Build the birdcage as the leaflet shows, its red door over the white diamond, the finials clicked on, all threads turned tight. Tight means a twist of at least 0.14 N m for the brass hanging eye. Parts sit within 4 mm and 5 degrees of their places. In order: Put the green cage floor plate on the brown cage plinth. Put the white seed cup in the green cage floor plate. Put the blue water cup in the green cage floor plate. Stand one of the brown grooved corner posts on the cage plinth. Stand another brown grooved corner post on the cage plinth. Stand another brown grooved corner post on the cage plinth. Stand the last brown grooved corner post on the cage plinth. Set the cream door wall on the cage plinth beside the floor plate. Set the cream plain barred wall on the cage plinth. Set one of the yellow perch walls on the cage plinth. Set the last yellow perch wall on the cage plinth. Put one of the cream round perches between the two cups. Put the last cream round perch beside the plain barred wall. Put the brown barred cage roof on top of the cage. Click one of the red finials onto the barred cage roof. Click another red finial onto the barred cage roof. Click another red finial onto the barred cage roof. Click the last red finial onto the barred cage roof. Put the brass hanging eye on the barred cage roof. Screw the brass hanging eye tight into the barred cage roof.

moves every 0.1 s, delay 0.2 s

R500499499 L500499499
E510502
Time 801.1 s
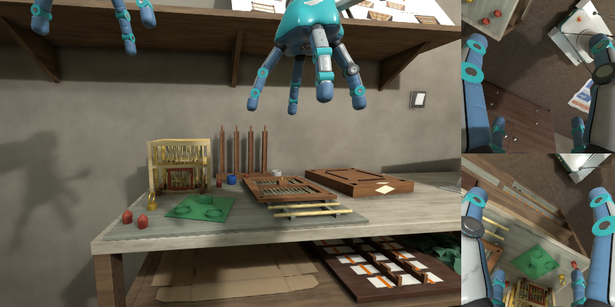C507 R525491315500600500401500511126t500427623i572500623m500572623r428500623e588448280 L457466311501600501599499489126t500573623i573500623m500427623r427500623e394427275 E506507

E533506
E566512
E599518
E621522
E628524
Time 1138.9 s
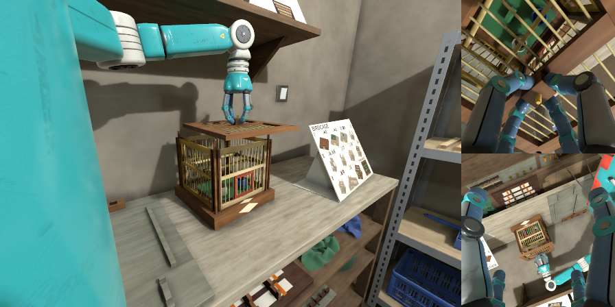C516 R588481226452576543430437533126t500427623i572500623m500572623r428500623e607482146 L503513391501600500581499558025t500519622i515500622m500480623r484500623e441471355 E555516

L473502530500496499500i464498471r537498469
L480500521500497500500i464498471r537498469
L489499511i464498471r537498469
Li464498471r537498469
Li464498471r537498469
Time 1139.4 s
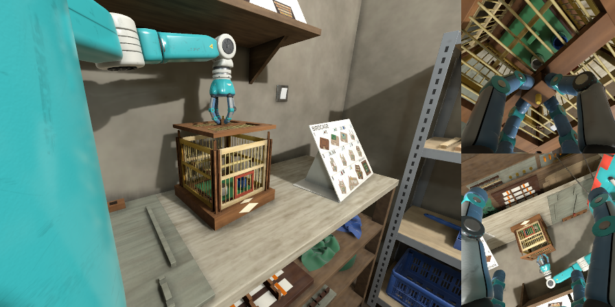C516 R588481226452576543430437533126t500427623i572500623m500572623r428500623e607482145 L492515405501600500577499563025t500519622i515500622m500480623r484500623e440471355 E555516

Li464498471r537498469
Li464498471r537498469
Li464498471r537498469
L500497500i464498471r537498469
L501497500i464498471r537498469
Li465498471r537498469
Li465498471r537498469
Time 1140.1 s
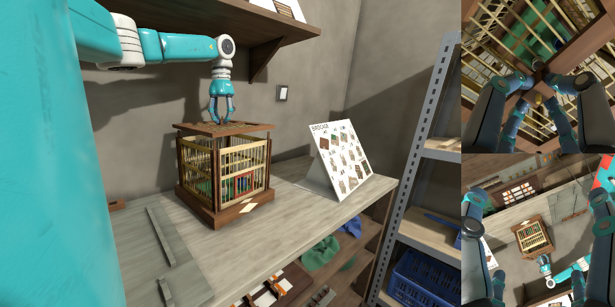C516 R588481226452576543430437533126t500427623i572500623m500572623r428500623e607482146 L493515405501600500577499563025t500519622i515500622m500480623r484500623e441471355 E555516

Li465498471r537498469
Li465497471m500539467r537498469
L499499498i465497471r537498469
L498502497i465497471r537497469
L498504497500499500500i465497472r537497469
L499505499i465497472r537497469
L499507499i465497472r537497469
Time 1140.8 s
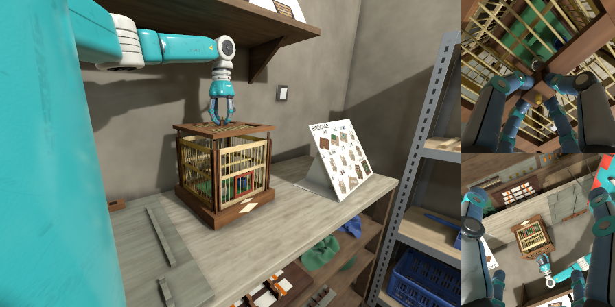C516 R588481226452576543430437533126t500427623i572500623m500572623r428500623e607482146 L493516404501600500577499563025t500519622i515500622m500481623r484500623e440472355 E555516

L499510499i465497472r537497469
L499511499i465497472r537497469
L499511499i465497472r537497469
L500507499i465497472r537497469
Li465497472r537497469
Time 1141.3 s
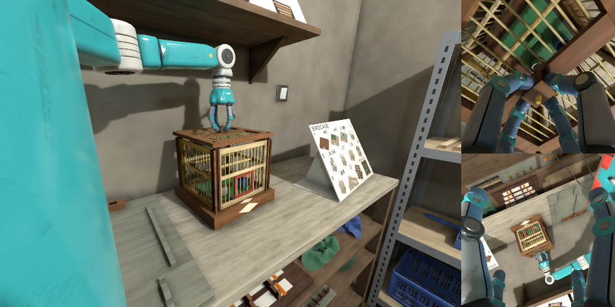C516 R588481226452576543430437533126t500427623i572500623m500572623r428500623e607482146 L492523404501600500577499564025t500519622i515500622m500481623r484500623e439474355 E555516

Li465497472r537497469
Li465497472r537497469
Lt500473481i466498474m500538469r536498471
L499499500t500486493i481498490m500522489r520498489
Lt500501500i499500500m500501500r501500500
Lt500501500i501500500m500499500r499500500
Lt500502500i502500500m500498500r498500500
Lt500503499i503500499m500497499r497500499
Lt500507500i511500500m500494500r491500500
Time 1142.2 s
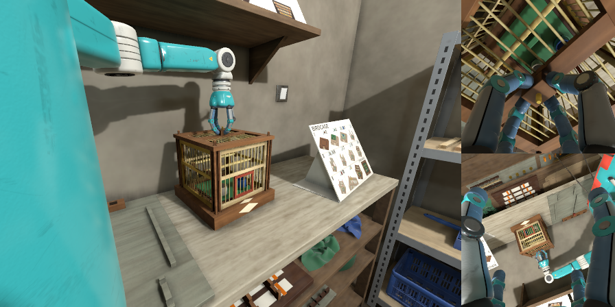C516 R588481226452576543430437533126t500427623i572500623m500572623r428500623e607482146 L492524405501600500577499564029t500521623i517500623m500479623r482500623e439475355 E555516

Lt500507501m500494500r490500500
Lt500503501m500496500r493500500
hold
Li501500500
L500491499
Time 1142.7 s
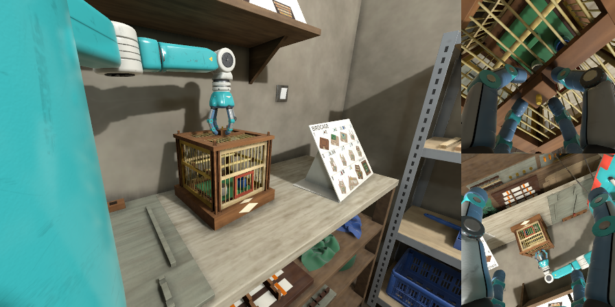C516 R588481226452576543430437533126t500427623i572500623m500572623r428500623e607482146 L492524405501600500577499564042t500528623i527500623m500473623r473500623e439475355 E555516

L500480498
L502473492
L507473482
L511483473
L512496467
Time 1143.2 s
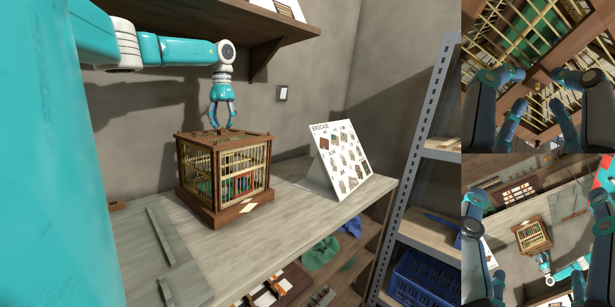C516 R588481226452576543430437533126t500427623i572500623m500572623r428500623e607482146 L494516402501600500577499564042t500528623i528500623m500472623r472500623e438471355 E555516

L512505468
L510506474
L507504484
hold
L500499499
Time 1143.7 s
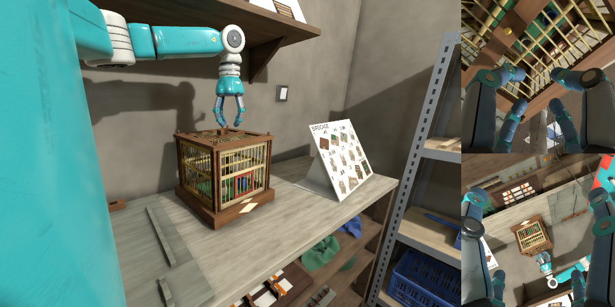C516 R588481226452576543430437533126t500427623i572500623m500572623r428500623e607482146 L500515388501600500577499564042t500528623i528500623m500472623r472500623e435470354 E555516

hold
L499499499
B497500500
B490500500
B481500500
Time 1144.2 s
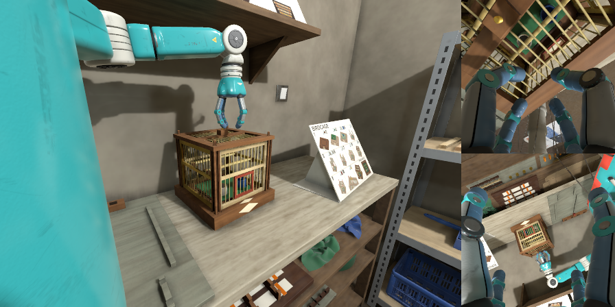C516 R588481226452576543430437533126t500427623i572500623m500572623r428500623e607482145 L500516386501600500577499564042t500528623i528500623m500472623r472500623e435470354 E555516

B471500500
B462500500
B454500500
B447500501
B441500501
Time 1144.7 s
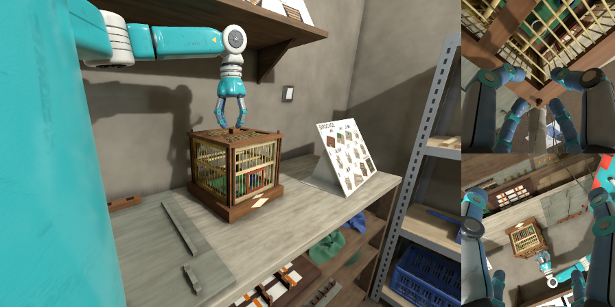C516 R588481226452576543430437533126t500427623i572500623m500572623r428500623e609482147 L500516386501600500577499564042t500528623i528500623m500472623r472500623e437470355 E555516

B437500501
B434500501
B432500501
B432500501
B434500501
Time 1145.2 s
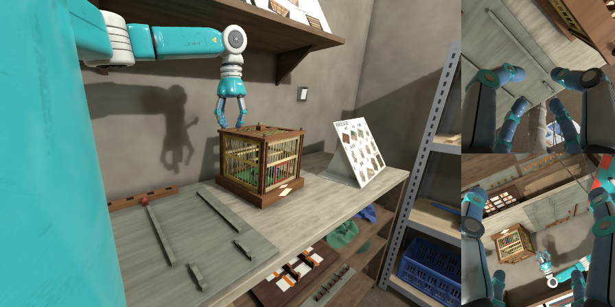C516 R588481226452576543430437533126t500427623i572500623m500572623r428500623e607482146 L500516386501600500577499564042t500528623i528500623m500472623r472500623e435471354 E555516

B438500501
B443500501
B449500502
B456500502
B465500501
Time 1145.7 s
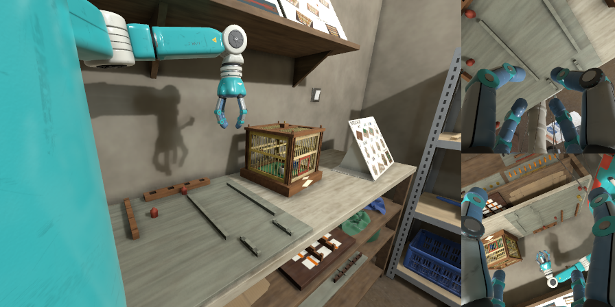C516 R588480226452576543430437533126t500427623i572500623m500572623r428500623e610482147 L500516386501600500577499564042t500528623i528500623m500472623r472500623e438471356 E555516

B474500501
B484500501
hold
hold
hold
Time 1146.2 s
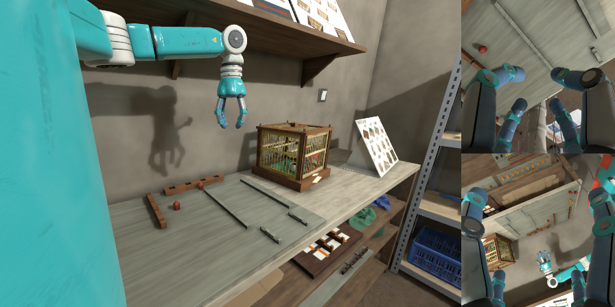C515 R588480226452577543430437533126t500427623i572500623m500572623r428500623e608482146 L500516386501600500577499564042t500528623i528500623m500472623r472500623e436471354 E555516

hold
hold
hold
hold
hold
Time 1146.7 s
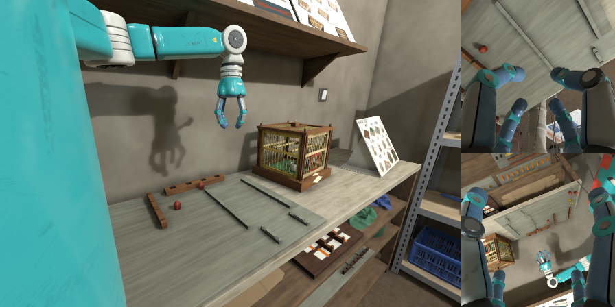C516 R588481226452576543430437533126t500427623i572500623m500572623r428500623e608482146 L500516386501600500577499564042t500528623i528500623m500472623r472500623e435471354 E555516

hold
L498500499i499500500
L494511500500501500500t500497499i495500499m500504499r504500499
L487524502500502500500t500489496i484500494m500516494r516500494
L476533503500502500500t500497499i495500498m500505499r505500499
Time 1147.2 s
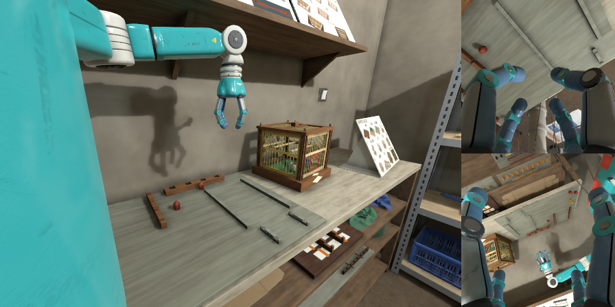C516 R588481226452576543430437533126t500427623i572500623m500572623r428500623e607482146 L500517386501600500577499564041t500527623i527500623m500472623r472500623e435471354 E555516

L467536503500502500500t500489496i485500493m500515494r515500494
L464538501500502500500t500504502i507500503m500493503r494500503
L464539500500502500500m500493503r493500503
L464539498500502500500t500507503
L464539496500502500500
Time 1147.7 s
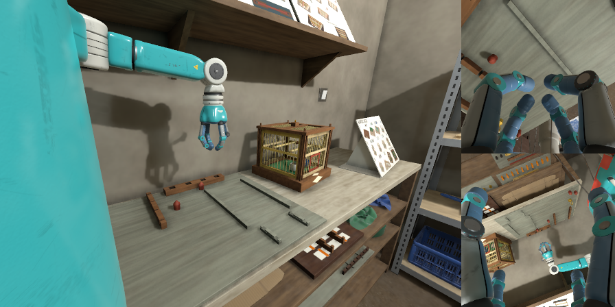C516 R588481226452576543430437533126t500427623i572500623m500572623r428500623e607482146 L483539388501600500580500560029t500522622i520500621m500480621r480500621e422471350 E555516

L464539494
L464538492501502500500
L466537491
L467536491500502500500
L473530492
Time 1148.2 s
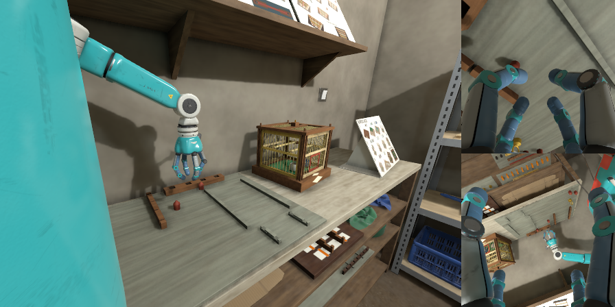C516 R588481226452576543430437533126t500427623i572500623m500572623r428500623e607482146 L464561385500600501582499557036t500525623i524500623m500476623r475500623e414470346 E555516

L479522495
L489511497
hold
L500499499
hold
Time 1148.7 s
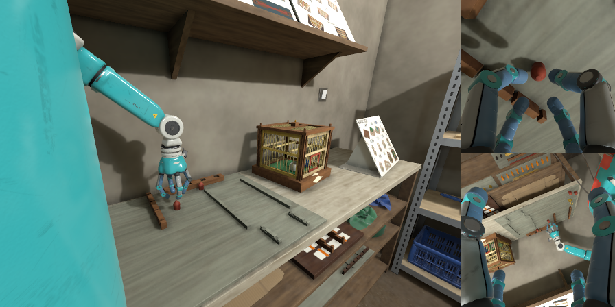C516 R588481226452576543430437533126t500427623i572500623m500572623r428500623e607482146 L455571382500600500583500556036t500525623i524500623m500476623r475500623e412471345 E555516

hold
L500504500
L500510500501501500500
L500513500
L500513501
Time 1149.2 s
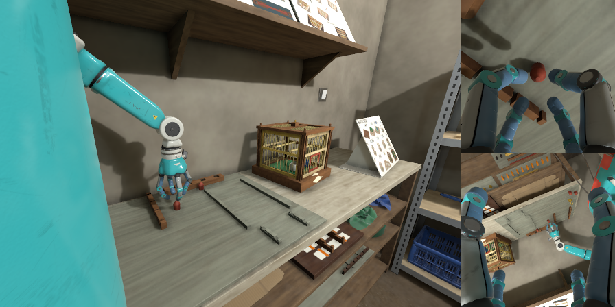C516 R588481226452576543430437533126t500427623i572500623m500572623r428500623e607482146 L455573382500600501583499556036t500525623i524500623m500476623r475500623e412472346 E555516

L500513500
L500512500
L500507500
hold
hold
